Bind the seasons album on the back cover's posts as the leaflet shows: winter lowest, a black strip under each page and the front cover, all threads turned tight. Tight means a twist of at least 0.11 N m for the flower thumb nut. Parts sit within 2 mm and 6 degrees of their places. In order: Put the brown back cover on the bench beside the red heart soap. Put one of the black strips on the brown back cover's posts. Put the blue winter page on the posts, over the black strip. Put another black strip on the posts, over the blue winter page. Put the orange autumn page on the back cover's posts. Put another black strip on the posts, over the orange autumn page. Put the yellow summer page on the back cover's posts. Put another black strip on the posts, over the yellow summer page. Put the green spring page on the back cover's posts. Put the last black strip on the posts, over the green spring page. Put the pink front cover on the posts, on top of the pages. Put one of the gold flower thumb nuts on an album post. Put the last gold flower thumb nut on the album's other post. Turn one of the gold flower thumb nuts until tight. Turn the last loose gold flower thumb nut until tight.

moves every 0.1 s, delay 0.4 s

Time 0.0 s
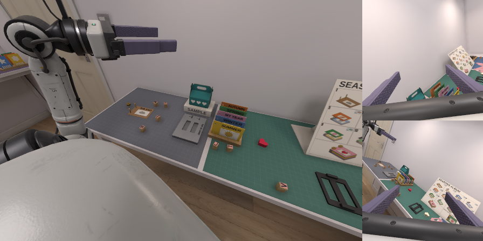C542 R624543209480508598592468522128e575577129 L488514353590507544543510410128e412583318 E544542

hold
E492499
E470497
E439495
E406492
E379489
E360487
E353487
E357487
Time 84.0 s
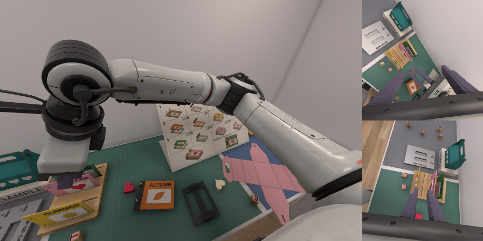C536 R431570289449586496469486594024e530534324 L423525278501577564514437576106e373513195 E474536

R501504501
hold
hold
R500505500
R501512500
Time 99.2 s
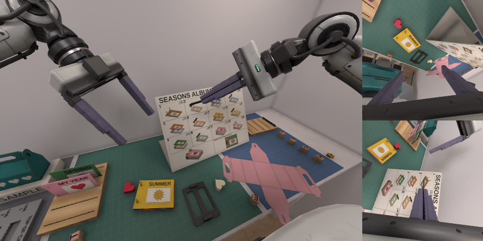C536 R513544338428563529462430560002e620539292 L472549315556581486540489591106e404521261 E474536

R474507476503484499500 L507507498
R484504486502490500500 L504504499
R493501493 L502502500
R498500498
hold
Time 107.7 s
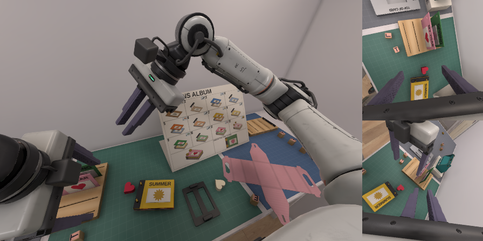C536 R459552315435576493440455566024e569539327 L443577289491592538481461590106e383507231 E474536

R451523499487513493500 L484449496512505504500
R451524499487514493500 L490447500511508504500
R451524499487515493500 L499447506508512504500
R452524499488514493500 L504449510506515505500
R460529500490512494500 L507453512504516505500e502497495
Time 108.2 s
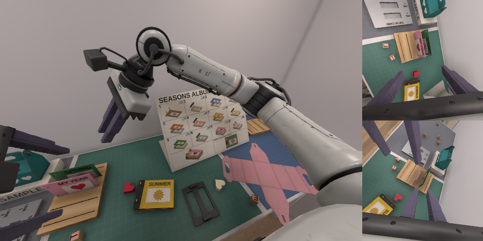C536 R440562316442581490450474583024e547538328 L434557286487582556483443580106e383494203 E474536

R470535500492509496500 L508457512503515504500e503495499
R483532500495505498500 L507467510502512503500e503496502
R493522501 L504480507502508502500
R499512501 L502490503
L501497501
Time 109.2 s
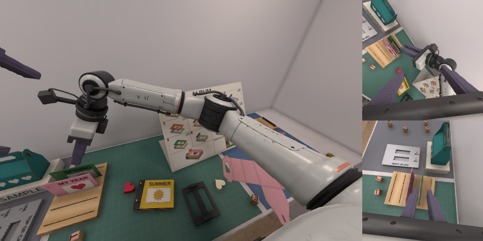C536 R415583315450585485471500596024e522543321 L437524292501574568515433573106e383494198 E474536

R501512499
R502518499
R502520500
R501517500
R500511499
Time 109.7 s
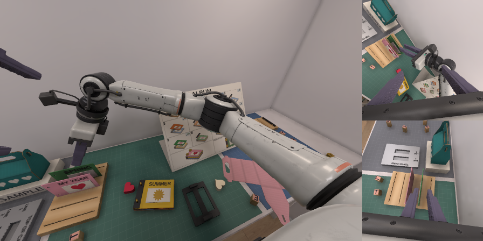C536 R415585315450585485471500596024e522544321 L437524292501574568515433573106e383494198 E474536

hold
R500502500
hold
R500500500500499500476
hold
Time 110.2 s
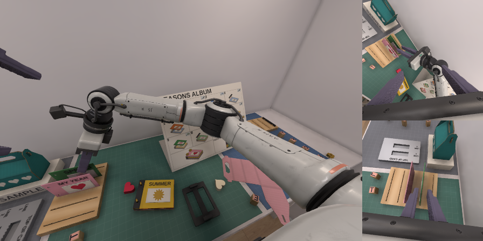C536 R416593315450585485471500596024e524549321 L437524292501574568515433573106e383494198 E474536

hold
hold
hold
hold
hold
hold
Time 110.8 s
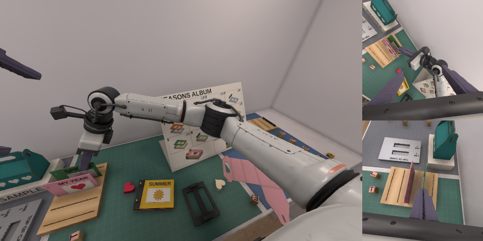C536 R416593315450585484471500596001e523549321 L437524292501574568515433573106e383494198 E474536

R500492500
R500482500
R500469500 L501503499500499501500
R501458500 L501507499501497501500
R505450500498501499500 L500513499502494501500
R511448500495503500500 L500519498502492502500
R528460500487506500500 L502527498503490503500
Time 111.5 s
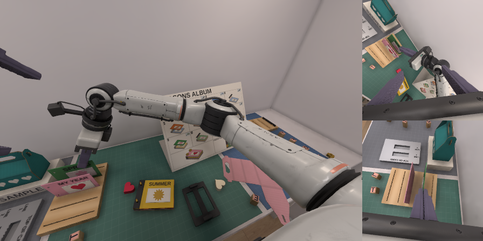C536 R416590315450585485471500596001e523547321 L437524292501574568515433573106e383494198 E474536

R545475501478509500500 L505532501503489503500
R554484502474510501500 L510530511501496501500
R556486502473511501500 L513526520498505499500e503498522
R556487502472511500500 L513521526496511497500e498505522
R555487501472510500500 L512517528496512497500
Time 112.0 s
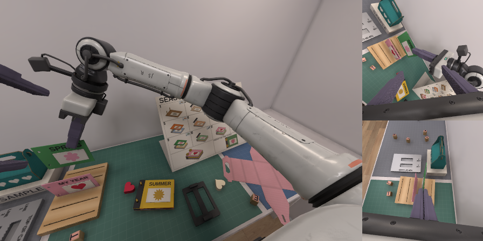C536 R422565315449584479475509596001e526536323 L438533291490571570508431572106e385492199 E474536

R550489502475509500500 L509517525498509498500
R543490502479508500500 L505516520499505498500
R530493501484505500500 L501512512500502499500
R518496500490503499500 L500507507
R508499500 L500503503
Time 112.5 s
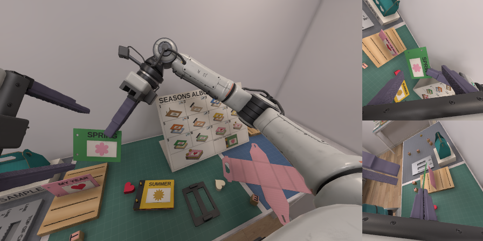C536 R454556315439563451495558581001e561550327 L444548303498574568514433573106e386492213 E474536

R502500500499500500500
hold
hold
L501505505
L501510510
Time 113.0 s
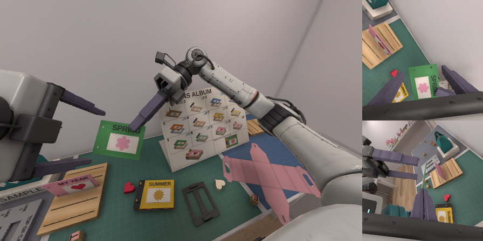C536 R466553316436552444501573568001e570553325 L445552308501574567515433573106e386494217 E474536

L502512511
L502511510
L501507506
L500502502501499500500
hold
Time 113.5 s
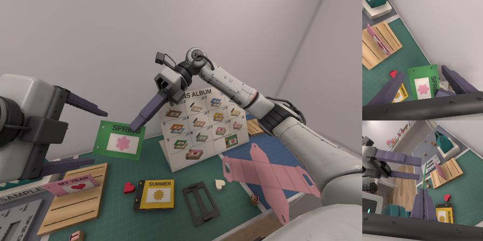C536 R466554316436552444501574568001e570553325 L445555311501574567515433573106e387494220 E474536

L500500500500500500478
hold
hold
hold
hold
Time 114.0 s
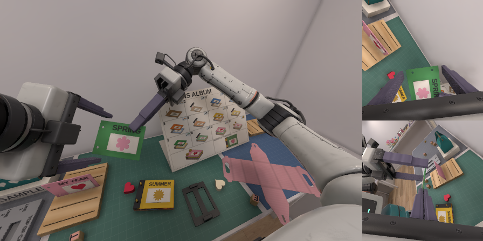C536 R466554316436552444501574568001e570553325 L446557313500573568515433572106e387495222 E474536

hold
hold
hold
R500500500500500500523
hold
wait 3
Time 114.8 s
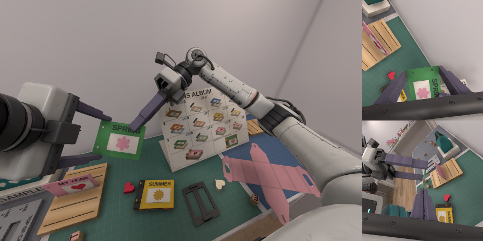C536 R466553316435552444501574568001e570553325 L446558313501574568515433573090e387495222 E474536

hold
R503498502 L500501500
R508494506 L499501499
R519490514500501500500 L498502498
R532488521500502499500 L496504496
R545491525500503498500 L498506496498500500500e500499498
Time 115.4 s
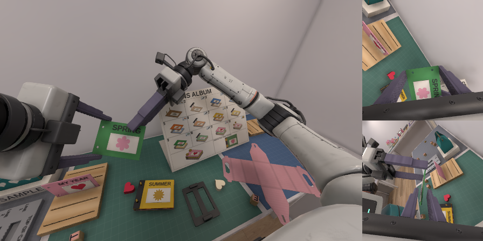C536 R466553316436552444501574568024e570553325 L446558313501574568515433573090e387495222 E474536

R554497526500505498500 L501508496496499500500
R559501525500506498500 L505510496495499500500
R560502525500506497500 L507512496494499500500
R559502525500506497500 L508513497493498499500
R560503526500506497500 L510514497491498499500
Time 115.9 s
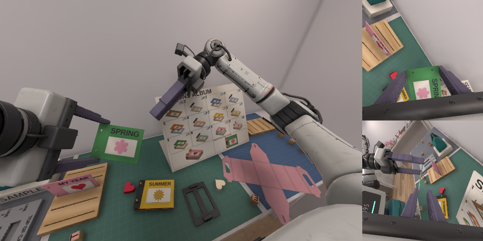C536 R483549326434553447505574568024e578550324 L445560312501575566515434574090e386495221 E474536

R560503526500506497500 L511515496490498499500
R560503526500506496500 L512517495490498499500
R559504525500506496500 L512518495490498499500
R559504526501507496500 L512518495490498499500
R558507527502508495500e512483492 L512517495490497499500
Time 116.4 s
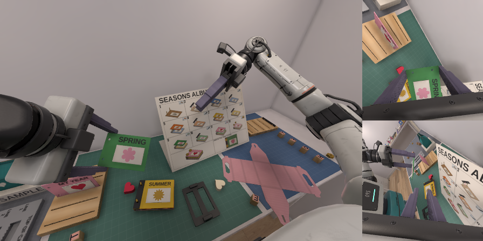C536 R516550340430556455516573566024e597548315 L449567310499583555512445583090e390494228 E474536

R554510527503508494500e512475490 L512516495490497499500e507500512
R552513527505509493500e511476491 L512516495490498499500e514503517
R552516528507511492500e508486491 L512517495489498499500
R551520529508512491500 L513517495489498499500
R550524530509513490500 L513517494489498499500
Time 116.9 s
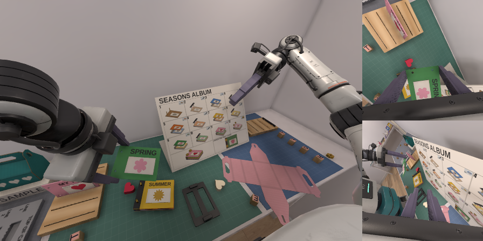C536 R551553355429562467532570564024e606540308 L456577306499593537506464593090e398495240 E474536

R549525531510515488500 L513517494490498499500
R549527531511516487500 L512516494490498499500
R549527531512515487500 L511517495490498499500
R550527532512515488500 L510518496492498499500
R550526532512516488500 L508519497494498500500
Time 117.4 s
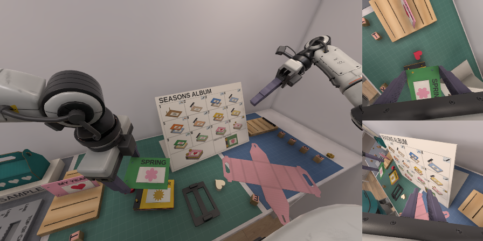C536 R576563369434575490554556563024e609536305 L463586304499598518502482598090e404498248 E474536

R551526531512516488500 L506519497495499500500
R551525530512515488500 L504518498496499499500
R551525530511515487500 L502516499
R547527529511515488500 L501513500
R539533523509512491500 L501510500
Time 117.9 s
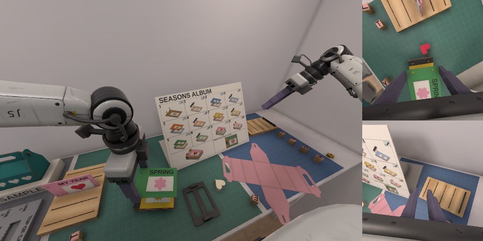C536 R603577385455586524581528552024e615537299 L468595301499600503499497600090e410504257 E474536

R527535516507508494500 L501508500
R512529509504504496500 L500505500
R503518503 L499503500
R500508501500501500500
L500500500
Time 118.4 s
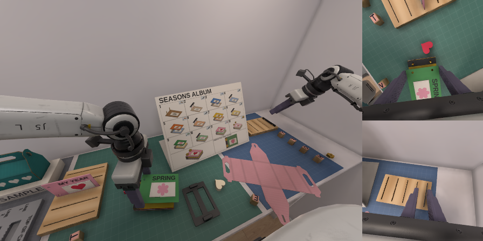C536 R628593399481586547594503533024e617540296 L469603301500600500498500600090e411509261 E474536

hold
hold
hold
R499505500 L495501500
R499511500 L491503500500500501500
R499516500501500500500 L490504500
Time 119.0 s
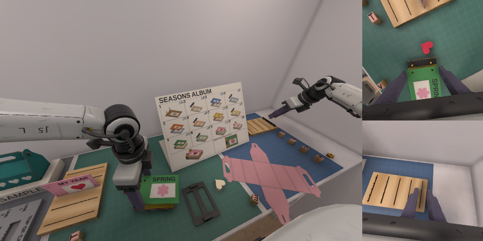C536 R630600400484585549595500531024e618542296 L469604301500600500498500600090e411509261 E474536

R499518500 L492504499
R499515500 L495505499
R499510500 L498505500
L500505501
L500504500
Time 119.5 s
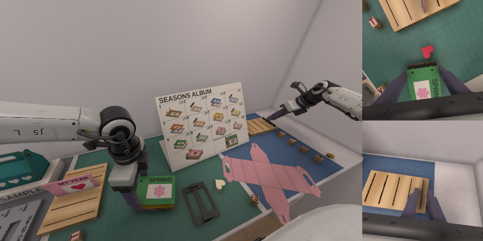C536 R630605400484585550595500531024e618543295 L465605301500600500498500600090e410510260 E474536

R500500500
hold
hold
R500500500500500500476 L500502500
L500505500
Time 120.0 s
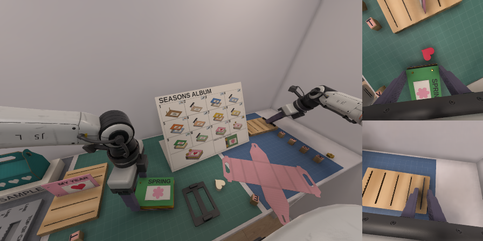C536 R629609400484585550595500531024e618544295 L465608301499600500498500600090e409511260 E474536

L500505500
L500503501500500500516
hold
L500503501500500500500
hold
L501501500
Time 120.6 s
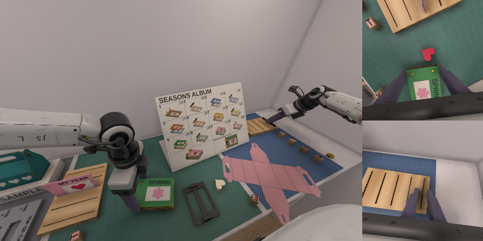C536 R629609401484585550595500531024e618544295 L465609301499600500498500600090e409512261 E474536

hold
hold
hold
R500493500 L500498500
R499483500 L500496500
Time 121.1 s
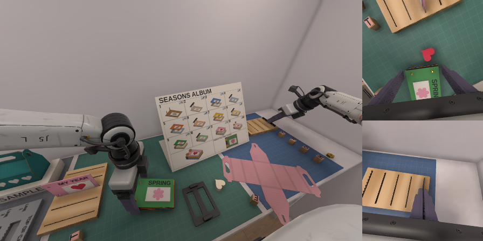C536 R629608400484585550595500531002e618543295 L465610301499600500498500600106e409512261 E474536

R498469499500499500500 L500492500
R494459497499497499500 L500489500
R480455489498489496500 L500485500
R465456482497481493500 L500481501500501499500
R459456478496477492500 L501478503500503496500
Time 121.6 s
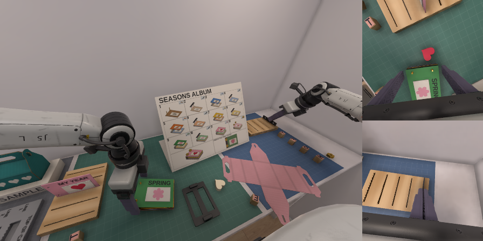C536 R629604400484585550595500531002e618543295 L465608301499600500498500600106e409511261 E474536

R457456476496475492500 L502476505500504494500
R456457476496475491500 L503475507500505492500
R456457476496475491500e490491512 L504474507500506491500
R454458476496474493500e488488514 L504474507500507491500
R452461475497474494500 L503474508500507491500
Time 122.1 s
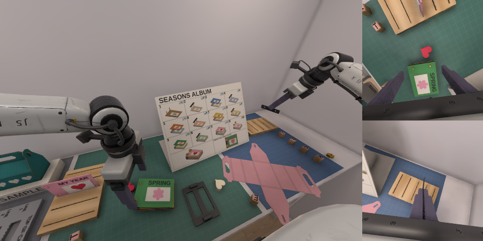C536 R614579392480589541582492557002e620539292 L465598302503600500501500600106e407508258 E474536

R448467474500474496500 L504475508499507491500
R444472474502474500500 L504474507500507490500
R441478473505474504500 L504474507500506490500
R438484472507474507500 L504474507500506491500
R437489471508474509500 L504474507500507491500
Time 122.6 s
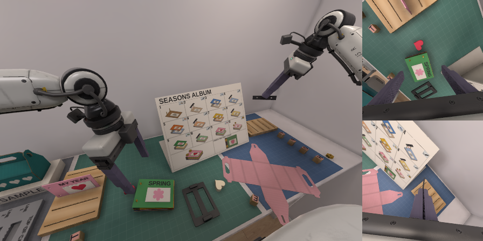C536 R590557379478594527545485588002e616535298 L467585306520598498513499599106e401509255 E474536

R436493471508474511500 L504473507500507491500
R435494470509475512500 L503473508500506490500
R435494469509475513500 L504474507500506490500
R437496467510474512500 L504474507500507491500
R439498466511474511500 L504473507500507491500
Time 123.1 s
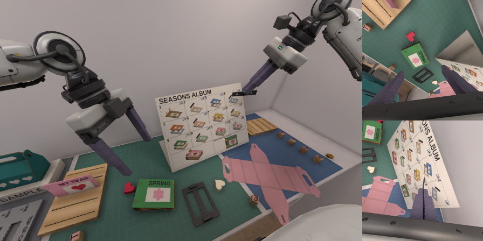C536 R557547364458588524502475597002e616535298 L469570310536593494525496597106e399512254 E474536

R443500465511475510500 L504473507500506491500
R446502464511476508500e496500503 L503474507500506491500
R449504462513476506500e495500506 L504475506500506491500
R452506460514476505500e492499509 L505478505500506491500
R454508459514477505500e489502513 L509487503500505493500
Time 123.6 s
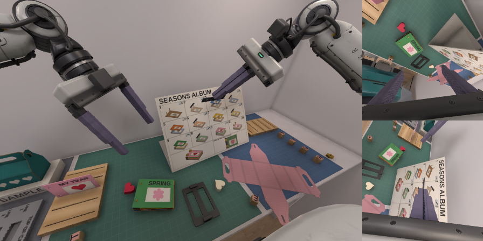C536 R521545345432572513463451579002e617537297 L471554314553584488537490592106e402514257 E474536

R455508460514477505500e485501516 L512497501500504495500
R459508463513479504500 L512504499500502497500
R465506468511482503500 L509507499
R475505477508487502500 L506506499
R485503486505492502500 L503504499
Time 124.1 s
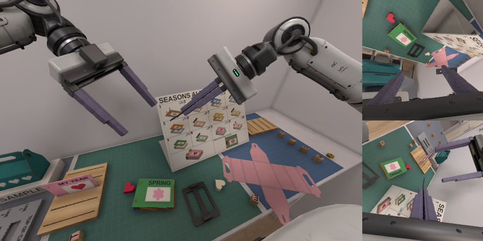C536 R498548326424565501442433546002e613536301 L474544316562576482544485588106e407514261 E474536

R494501493502496501500
L500501500
R500500500
hold
L501501500
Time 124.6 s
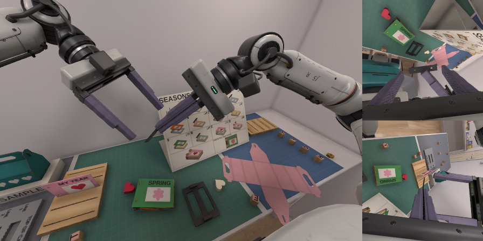C536 R484551313423563491437425518002e605537310 L478547315563575482545484588106e407516262 E474536

L505505498
L509509497
L510512496501500500500
L509512496
L505507498
L502502499
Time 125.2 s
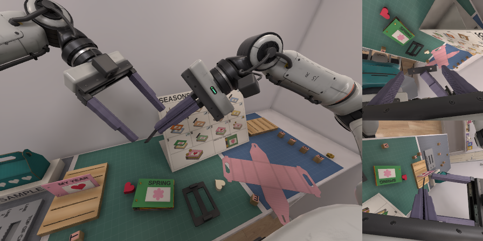C536 R484551313423563491437425518002e605537310 L480549315563575482545484588106e407517262 E474536

hold
L500499500500500500478
L500500500
L501500500
hold
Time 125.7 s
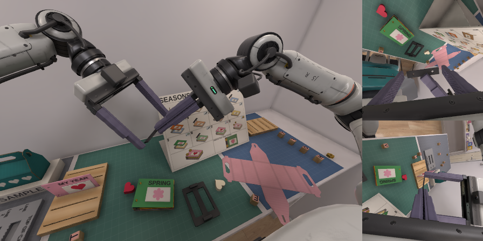C536 R484551313423563491437425518002e604537310 L483552314563576482545483588106e405518261 E474536

hold
hold
hold
hold
R500500500500500500522
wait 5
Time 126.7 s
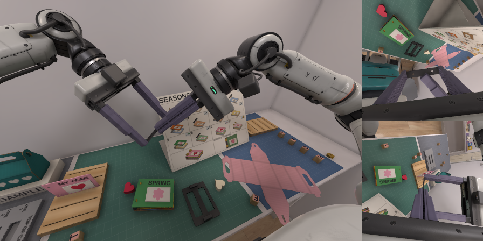C536 R484550313423563491437425518002e605537310 L483552314563576482545483588089e405518261 E474536

R500499500500500500476 L498503500
R502498501 L493508499500500501500
R504497501 L490515497500497505500
R507494501 L490523494500493510500
R511491501 L490532491500488516500
R514488502 L488540488500485520500
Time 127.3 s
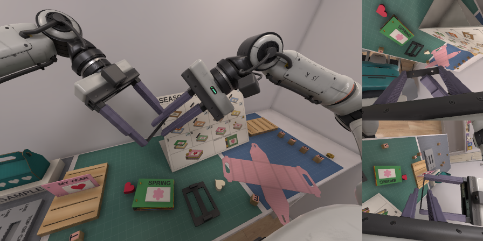C536 R484550313423563491437425518024e604537310 L483552314563576482545483588089e405519261 E474536

R516485502 L486544486500484523500e499479490
R517482502 L484545486499483524500e507476494
R515481501 L485545486499483524500
R513482502 L485543486500483523500
R511484501 L487543488500486520500
